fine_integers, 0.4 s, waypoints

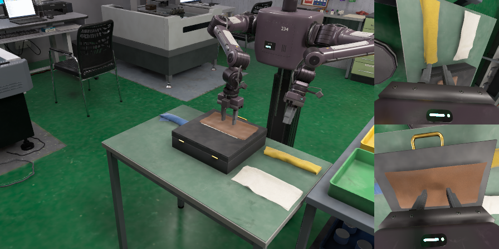R 549 27 123, 0 0 -100, 1 100 0, 49. L 445 256 162, 42 -1 -91, 91 -1 42, 26. Base. Camera 1622 733 797, -65 -58 -48, -67 74 1
54919,2664,12304,-98,-31398,-19,4903,44546,25623,16225,19857,19711,4331,2603,0,0,0

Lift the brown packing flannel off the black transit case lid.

54966,2656,10502,-101,-31399,-23,4903,44551,25601,16232,19856,19712,4334,2604,-3,-5,-1
